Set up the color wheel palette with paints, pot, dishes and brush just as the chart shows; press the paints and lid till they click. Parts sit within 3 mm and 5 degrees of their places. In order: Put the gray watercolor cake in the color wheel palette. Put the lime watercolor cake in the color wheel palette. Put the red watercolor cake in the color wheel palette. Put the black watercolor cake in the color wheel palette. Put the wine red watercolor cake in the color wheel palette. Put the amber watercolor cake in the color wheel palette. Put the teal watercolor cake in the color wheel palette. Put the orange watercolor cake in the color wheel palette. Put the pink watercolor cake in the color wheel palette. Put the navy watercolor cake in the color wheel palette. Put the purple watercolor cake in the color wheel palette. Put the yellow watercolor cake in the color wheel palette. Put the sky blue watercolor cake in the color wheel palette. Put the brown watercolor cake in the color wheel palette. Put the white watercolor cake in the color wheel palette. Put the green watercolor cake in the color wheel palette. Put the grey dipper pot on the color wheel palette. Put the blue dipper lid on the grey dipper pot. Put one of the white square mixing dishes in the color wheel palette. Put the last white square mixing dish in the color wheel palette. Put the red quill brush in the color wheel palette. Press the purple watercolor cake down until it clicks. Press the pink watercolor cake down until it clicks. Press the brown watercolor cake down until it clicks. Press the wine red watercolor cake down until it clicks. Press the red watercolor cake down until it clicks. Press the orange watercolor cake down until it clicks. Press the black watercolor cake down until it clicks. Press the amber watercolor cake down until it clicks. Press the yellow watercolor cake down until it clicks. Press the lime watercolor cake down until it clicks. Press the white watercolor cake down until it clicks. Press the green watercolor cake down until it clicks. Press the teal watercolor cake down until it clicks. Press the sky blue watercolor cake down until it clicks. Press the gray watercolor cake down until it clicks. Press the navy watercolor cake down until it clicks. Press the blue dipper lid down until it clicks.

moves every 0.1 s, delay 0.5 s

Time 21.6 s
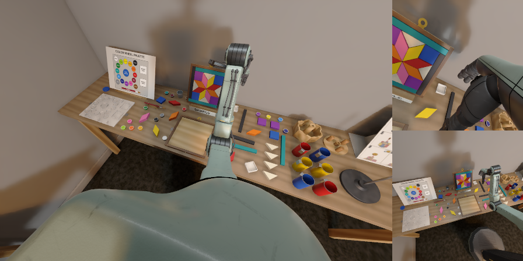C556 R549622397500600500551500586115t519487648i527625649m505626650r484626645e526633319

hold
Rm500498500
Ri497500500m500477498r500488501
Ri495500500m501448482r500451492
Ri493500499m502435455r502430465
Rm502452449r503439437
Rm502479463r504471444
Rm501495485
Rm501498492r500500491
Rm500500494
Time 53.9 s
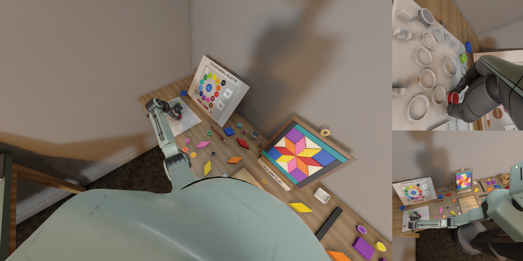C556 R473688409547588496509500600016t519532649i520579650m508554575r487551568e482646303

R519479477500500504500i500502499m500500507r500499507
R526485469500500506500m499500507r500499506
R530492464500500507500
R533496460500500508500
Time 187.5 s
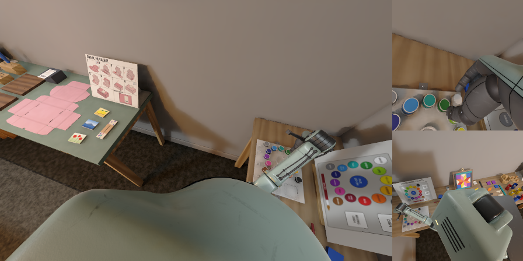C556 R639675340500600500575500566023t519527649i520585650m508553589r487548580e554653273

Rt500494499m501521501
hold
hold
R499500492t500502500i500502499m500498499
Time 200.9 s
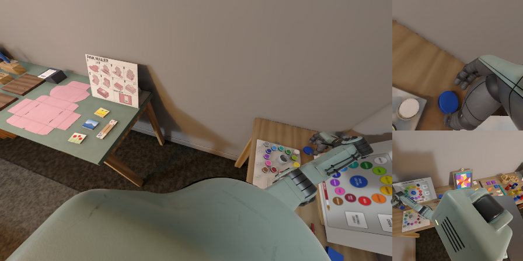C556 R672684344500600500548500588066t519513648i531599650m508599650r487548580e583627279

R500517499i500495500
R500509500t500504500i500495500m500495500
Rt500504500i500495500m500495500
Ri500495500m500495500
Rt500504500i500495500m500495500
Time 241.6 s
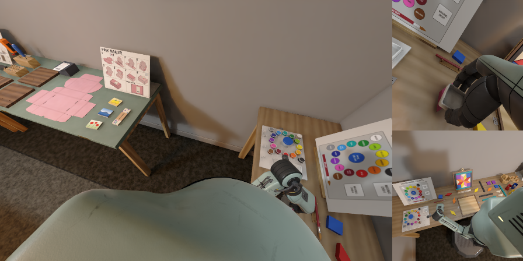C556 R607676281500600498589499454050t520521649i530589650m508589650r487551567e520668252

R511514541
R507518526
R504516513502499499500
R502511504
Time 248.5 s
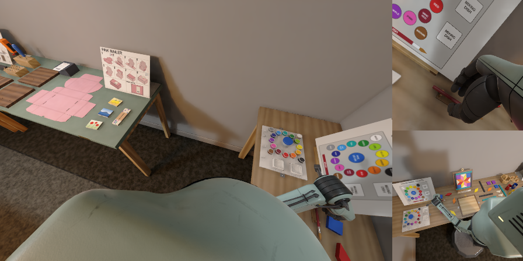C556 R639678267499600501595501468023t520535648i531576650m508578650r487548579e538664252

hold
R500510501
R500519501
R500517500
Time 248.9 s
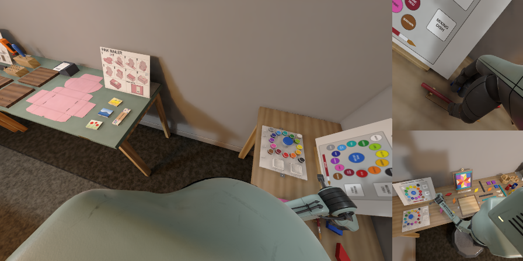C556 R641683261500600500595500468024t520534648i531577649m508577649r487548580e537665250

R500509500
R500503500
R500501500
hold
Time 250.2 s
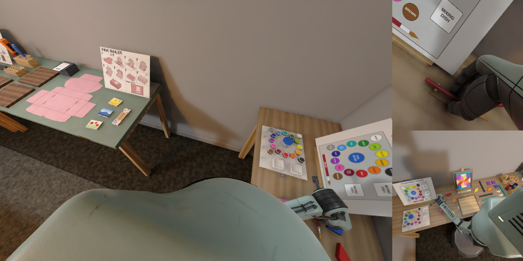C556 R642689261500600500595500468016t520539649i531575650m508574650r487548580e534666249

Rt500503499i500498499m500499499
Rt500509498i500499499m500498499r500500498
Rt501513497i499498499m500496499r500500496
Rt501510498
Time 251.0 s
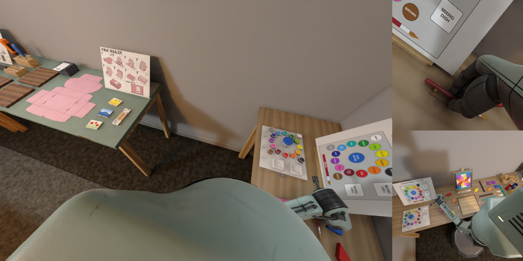C556 R642689261500600500595500468006t520543649i531568650m508568650r487548579e534666249

R500492500
R499484502r500501497
R496478510
R492476521r500501497
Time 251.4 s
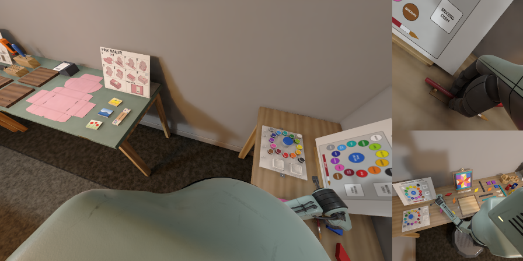C556 R642689261500600500595500468006t520543649i531568650m509568650r487548574e534666249

R487480536
R483486547r500501498
R481493555
R479498559
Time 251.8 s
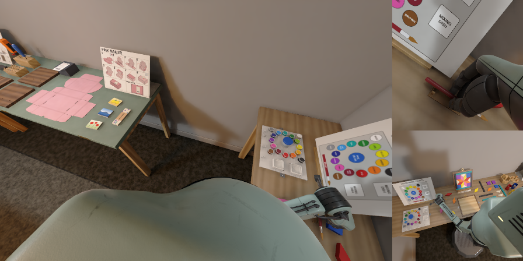C556 R641683263500600500595500468006t520543649i531568650m509568650r487549570e536665251

R478500560r499502499
R479500560
R479500560
R478500560
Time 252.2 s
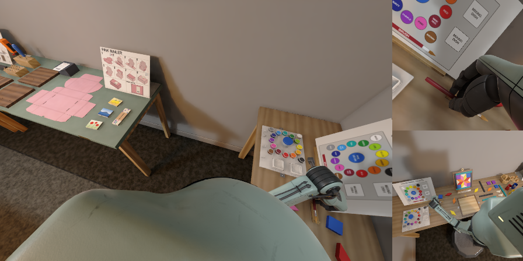C556 R635677279501600500595499468006t520543649i531568650m509568650r487550568e537664255

R478500560
R478500560
R479500559
R479501558
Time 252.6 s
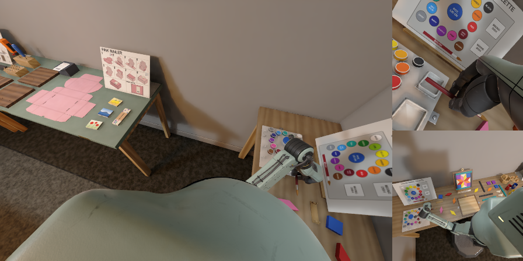C556 R625677309501600499595499468006t520543649i531568650m509568650r486552567e537662268

R481505552
R484509543
R489514529
R494516517
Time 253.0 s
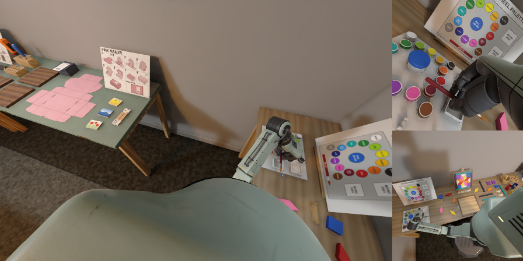C556 R615677336501600499595499468006t520543649i531568650m509568650r486552567e537658281

R498513508
R500508502
R500504499
R500501499m499495497
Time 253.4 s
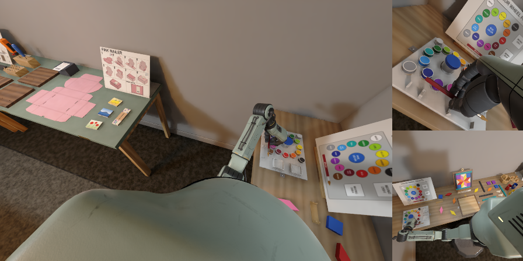C556 R609679354500600499595499468006t520543649i531568650m509568650r486552567e537653290

hold
hold
R501503500501499500500
R501507500501497500500
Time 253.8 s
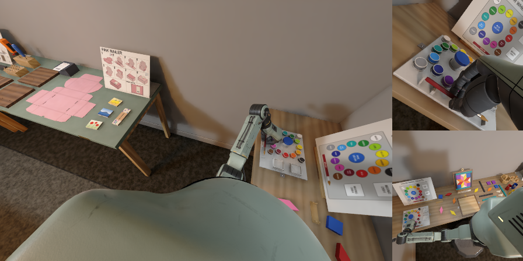C556 R608685357500600500595500468006t520543649i531568650m509568650r486552567e536653292

R500507499
R500505500
R500504500
R500503500
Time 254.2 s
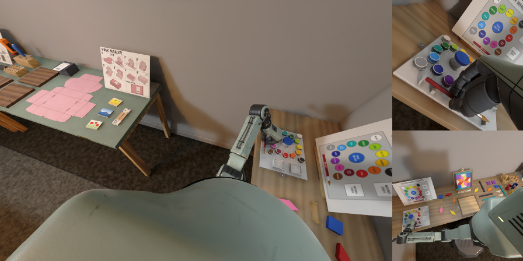C556 R608685357500600500595500468006t520543649i531568650m508567649r486552567e536653292

hold
hold
hold
Rt500504499i500498499m500498499
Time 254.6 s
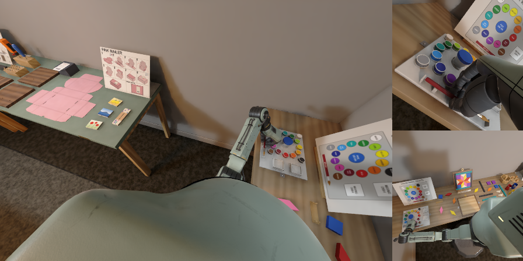C556 R608688357500600501596500471006t520543649i531568650m508567649r486552567e535654290

Rt499500500i500499500m500499500
Rt500499500i500501500m500501500
hold
Rt500499500i500502500m500501500
Ri500502500m500502500
Rt500495500i500505500m500505500r500500501
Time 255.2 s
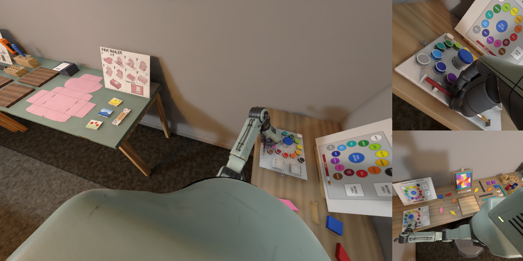C556 R608688357500600501596500471006t520543649i531568650m508568649r486552567e535654290

Rt500495499i500506500m500507500r500498505
Rm500505500r501497508
Rm500505501r501497508
Rr500499506
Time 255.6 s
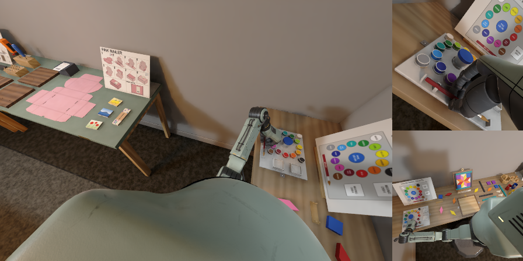C556 R608688357500600501596500470009t520541649i531569650m508569650r486552567e535654290

Rm500504501r500499505
R500497500t500501500
R500492499m500504501
R500485500m500501500
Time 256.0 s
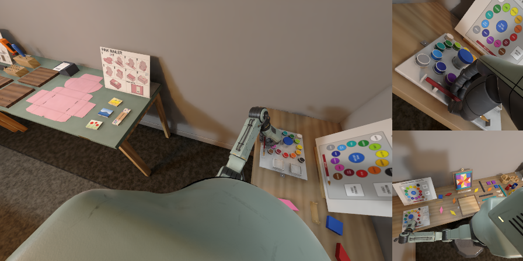C556 R608688357500600501596500471019t520536649i531576650m508573649r486549573e535654290

R500478500m500499500
R500476500499500500500m500498500
R500478500
R500484500
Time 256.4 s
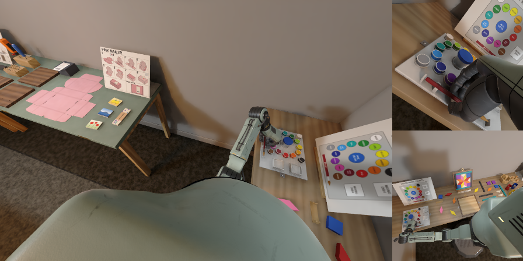C556 R608687357500600501596500471021t520536648i531576650m508577650r486548579e536654290

hold
R500499500
hold
hold
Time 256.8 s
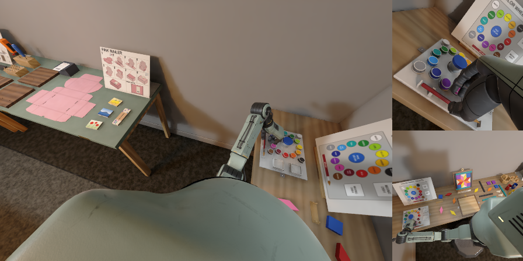C556 R608678357500600500596500470020t520537648i531576650m508576650r487548579e537652293

Rt505502500i500505500m500501500
Rt532515497i502530501m500514504r500499508
Rt555537482i504566489m501552504r498510539
Rt555556463i503575477m499586488r494559563
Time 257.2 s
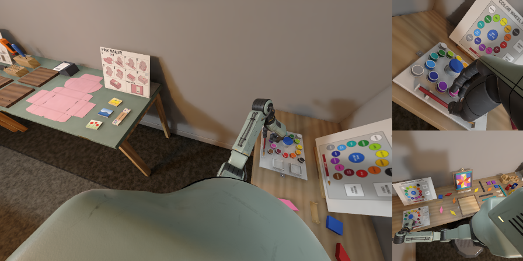C556 R608675357500600500596500470020t520537648i531576650m508576650r487548579e537651294

Rt527566449i501563466m497582476r491612539
Rt496555456m497555469r493610501
Rt485534472i500515486m498524480
R500500500t488513490i498500501m500508492
Rt497493506i493476521m499475517r501494505
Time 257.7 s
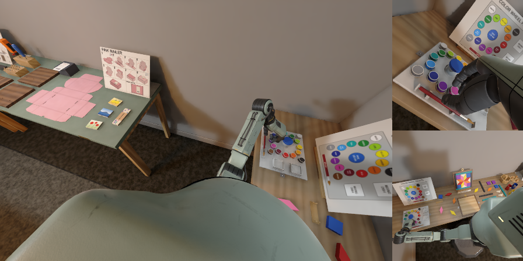C556 R608675357500600500596500470038t564559641i534623648m509609656r486549605e537651294

Rt495474516i488437535m499418524r503445522
Rt483458516i491404527m501381486r507395499
Rt467448505i496417511m503403451r508396454
Rt464454494i500451498m503453447r506438436
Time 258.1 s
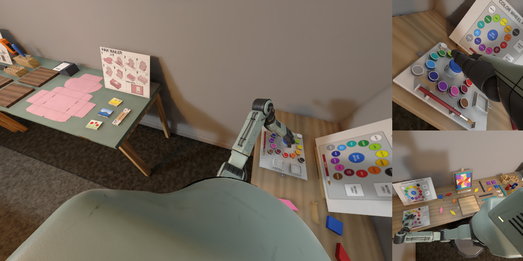C556 R608675357500600500596500470035t575621590i534669618m506679627r478664626e537651294

Rt474469492
Rt489487496m500497492
Rt497497498m500500494r500500497
R507505502t498498498i500497499
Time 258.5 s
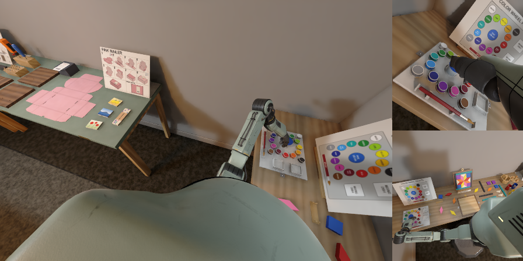C556 R608675357500600500596500470000t560593605i522593654m505576635r483584638e537651294

R520513505
R527517506500499501500i500497499
R525517506i500497500
R517518504
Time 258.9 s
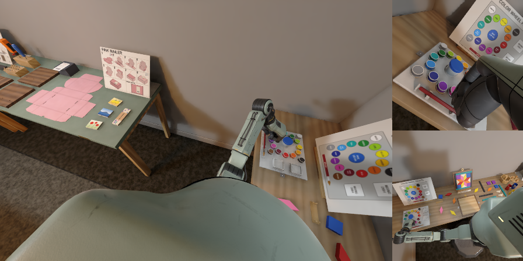C556 R608675357500600500596500470000t530555598i523563650m508552594r487548581e537651294

R507520502i500497499
R501520500i500498500
R498519500
R498513501i500502501
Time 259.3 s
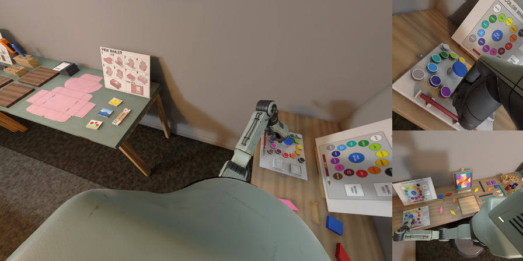C556 R615680359499600500596501471000t528554596i523560649m508553590r487548580e541649295

R497499502
R497491491i499503501
R497491471
R497500466
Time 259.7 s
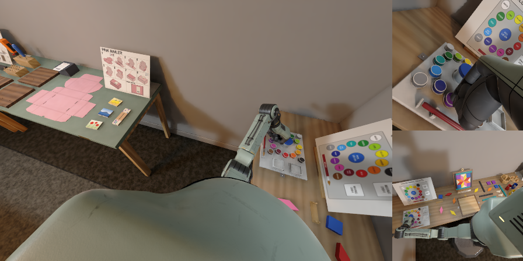C556 R621686361501600501596500471000t528553596i523556648m508553590r487548580e544648296

R498513481500500500500i500499500
R501519496
R500520501i500498499
R498513502i499503501
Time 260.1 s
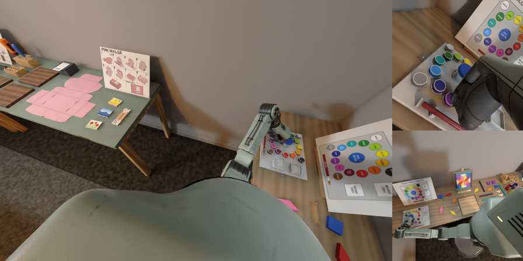C556 R619684356500600500596500471000t528553596i523558649m508553590r487548580e541651290

R497498503
R491491493498498502500i499505502
R480491475499494500500i500502501
R477499469500493500500
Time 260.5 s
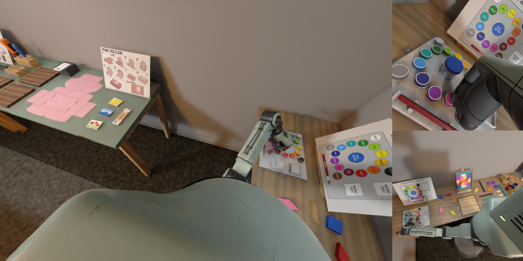C556 R620686350501600501596500471000t528553596i524555648m508553590r487548580e540654288

R487511482i500499500
R497519497
R501520502
R499514502
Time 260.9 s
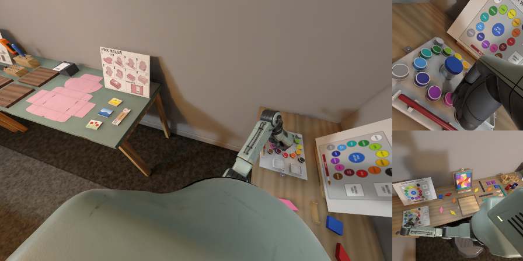C556 R617684348500600500596500472000t528553596i523558649m508553590r487548580e539654286

R498500502
R509491502i499503501
R531491502i500502501
R537499500i500501500
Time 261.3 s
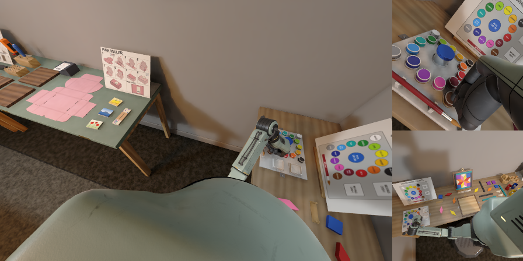C556 R613686340501600501598499478000t528553596i524555648m508553590r487548580e534660278

R521511499
R506518500
R499518500
R498514501i500502501
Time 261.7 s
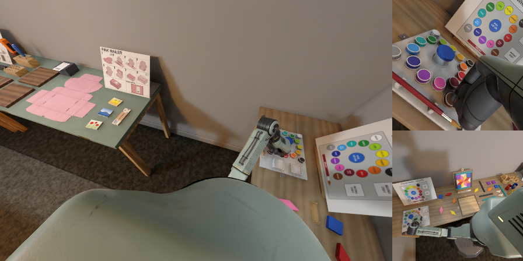C556 R613684340500600500598500478000t528553596i523557649m508553590r487548580e535659278

R498499501i499503501
R506491496
R523491486i499502501
R527499481i500501500
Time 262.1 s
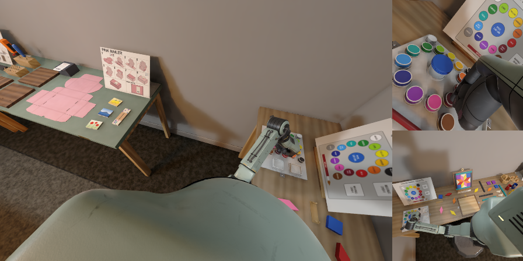C556 R624686340500600500598500478000t527552597i524555648m508553590r487548580e540657282

R515511488
R504518498
R499519501i500499500
R496514502
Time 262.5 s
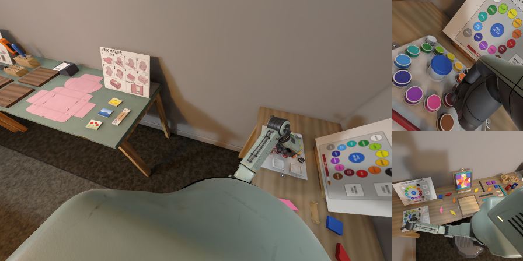C556 R626684338500600500598500478000t528553597i523557649m508553590r487548580e542656280

R496500502i500501501
R497491502i499504502
R499491501i499503501
R499494500i500502501
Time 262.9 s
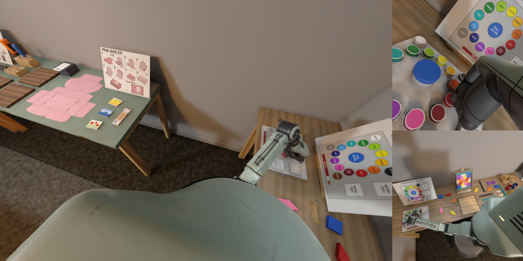C556 R633686335500600500598500478000t528553596i524555647m508553590r487548580e544656280

hold
Ri500499500
hold
R502500500
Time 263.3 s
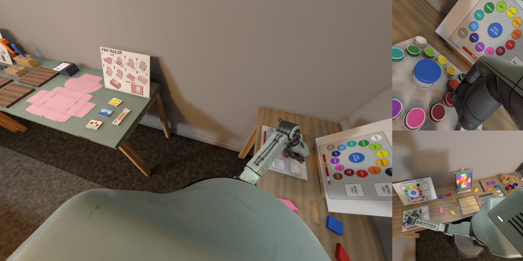C556 R632684334500600500598500478000t528553596i523557649m508553590r487548580e544655279

R518499499
R534500498
R528509498
R511518499
